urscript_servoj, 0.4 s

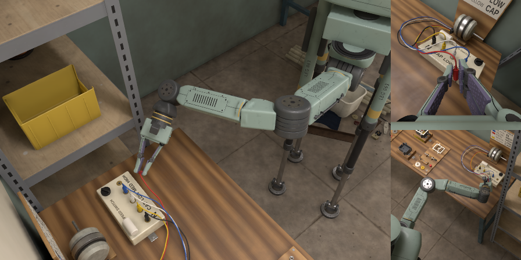R joints 6 104 99 87 -48 -87 64, 805 -425 98, 83 2 -56, 19 -95 26, 11. Torso joints 599. Camera 1270 64 1042, -54 -34 -77, -49 87 -4
servoj([0.1044, 1.8144, 1.7350, 1.5159, -0.8446, -1.5168, 1.1148])
rq_move(231)
set_torso([0.599])

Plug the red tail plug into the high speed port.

servoj([0.1598, 1.8359, 1.8576, 1.5381, -0.6192, -1.4450, 1.1449])
rq_move(254)
